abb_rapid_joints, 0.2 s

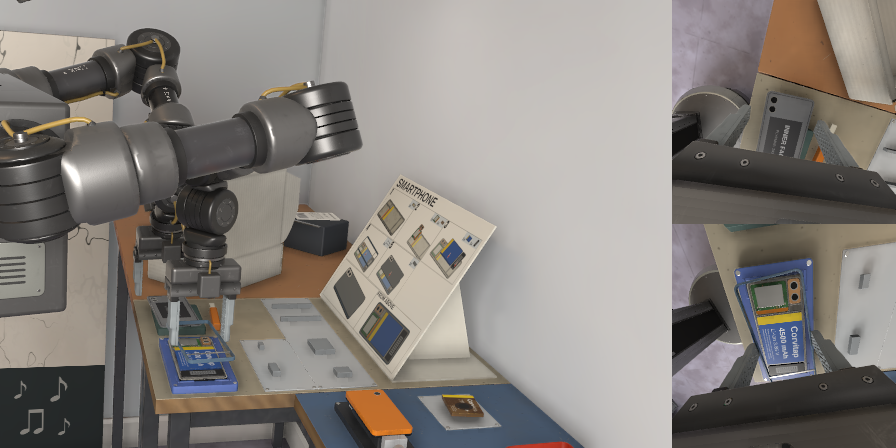R joints 103 2 -109 121 -68 2 125, 379 -38 854, 0 0 -100, 99 -14 0, 73. L joints 109 19 -125 128 -71 -4 93, 422 232 845, 8 23 -97, 98 -19 3, 89. Torso joints 664. Camera -146 -1227 1366, 52 82 -23, 85 -52 9
T_ROB_R: MoveAbsJ [103.1,2.5,-108.6,120.7,-67.9,2.5,124.6], vmax, fine, tool0;
T_ROB_R: g_MoveTo 73.1;
T_ROB_L: MoveAbsJ [108.8,19.0,-125.1,127.9,-70.8,-3.7,92.7], vmax, fine, tool0;
T_ROB_L: g_MoveTo 89.4;
Set_torso [664.4];

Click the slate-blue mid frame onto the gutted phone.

T_ROB_R: MoveAbsJ [101.9,1.8,-109.4,120.8,-67.8,0.8,130.7], vmax, fine, tool0;
T_ROB_R: g_MoveTo 69.2;
T_ROB_L: MoveAbsJ [109.0,19.0,-125.0,128.0,-70.9,-3.6,92.7], vmax, fine, tool0;
Set_torso [663.5];
